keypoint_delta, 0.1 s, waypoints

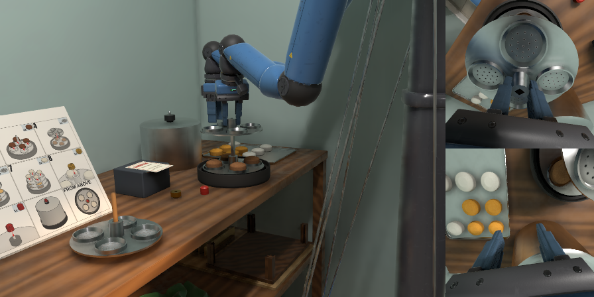R -31 237 1545, 0 100 0, -36 0 -93, 57. L 19 216 1349, -4 96 27, -99 0 -12, 29. Base. Camera 398, -1 22 98, 100 4 0

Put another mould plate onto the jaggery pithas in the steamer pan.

R500500499499500501499500501 L499534499529500505472500498 B500500500
